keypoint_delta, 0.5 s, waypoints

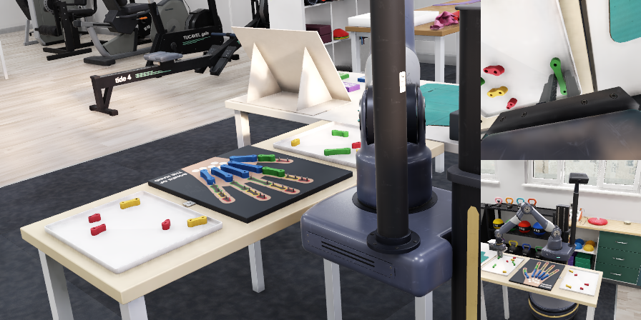R 375 558 1736, 0 100 0, 78 0 63, 19. Base. Camera 1375, -3 32 95, 100 10 0

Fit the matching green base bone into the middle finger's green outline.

R500494500516499513486499488 B500500500
